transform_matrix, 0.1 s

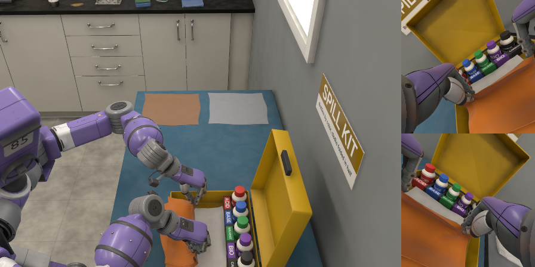R 626 -92 896, 9 0 -100, 100 1 9, 0, tips 14 40 125, 25 49 125, 8 53 126, -10 43 55. L 623 88 895, 9 1 -100, -100 -1 -9, 0, tips 15 -37 125, 23 -48 125, 5 -48 126, -10 -43 56. Base. Camera 635 -766 1838, 0 78 -62, 100 -1 0
right matrix: -0.009 0.996 0.094 0.626 1.000 0.009 0.000 -0.092 -0.001 0.094 -0.996 0.896; gripper: 0.000; thumb: 0.014 0.040 0.125; index: 0.025 0.049 0.125; middle: 0.008 0.053 0.126; ring: -0.010 0.043 0.055
left matrix: 0.009 -0.996 0.093 0.623 -1.000 -0.009 0.008 0.088 -0.007 -0.093 -0.996 0.895; gripper: 0.000; thumb: 0.015 -0.037 0.125; index: 0.023 -0.048 0.125; middle: 0.005 -0.048 0.126; ring: -0.010 -0.043 0.056
base: 0.000 0.000 0.000

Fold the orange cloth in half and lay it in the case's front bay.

right matrix: -0.009 0.993 0.120 0.637 1.000 0.009 0.000 -0.092 -0.001 0.120 -0.993 0.885; thumb: 0.018 0.065 0.114; index: 0.021 0.038 0.120; middle: 0.005 0.040 0.119; ring: -0.010 0.042 0.056
left matrix: 0.009 -0.993 0.119 0.635 -1.000 -0.008 0.007 0.087 -0.006 -0.119 -0.993 0.884; thumb: 0.017 -0.062 0.115; index: 0.020 -0.037 0.120; middle: 0.005 -0.036 0.120
